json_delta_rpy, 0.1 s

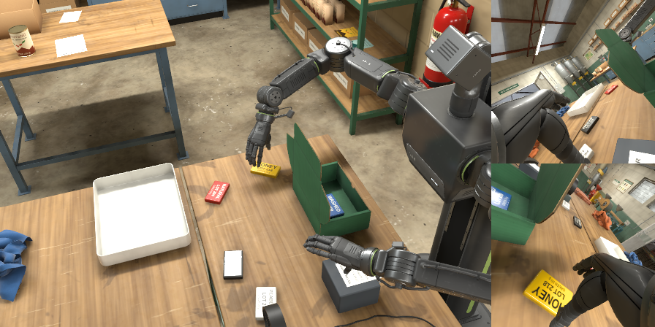R 507 -341 866, 1 0 -100, 66 75 0, 81, tips 13 -9 103, 18 87 105, 3 88 105, -10 88 102, -24 87 86. L 500 188 954, 35 -46 -81, -57 58 -58, 81, tips 13 20 98, 17 -98 100, 3 -99 100, -11 -100 97, -23 -94 81. Base. Camera 842 893 1915, -17 -75 -64, -96 27 -6

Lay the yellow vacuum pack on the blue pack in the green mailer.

{"right": {"position": {"x": -1.0, "y": 2.1, "z": -7.8}, "rotation": {"roll": 0.0, "pitch": 0.1, "yaw": 1.0}, "grip": 0.97, "thumb": {"thumb_x": 0.1, "thumb_y": 5.0, "thumb_z": 1.0}, "index": {"index_x": 0.0, "index_y": -5.2, "index_z": 1.4}, "middle": {"middle_x": 0.0, "middle_y": -4.8, "middle_z": 0.0}, "ring": {"ring_x": 0.1, "ring_y": -5.0, "ring_z": 0.0}, "little": {"little_x": 0.0, "little_y": -2.1, "little_z": 0.6}}}
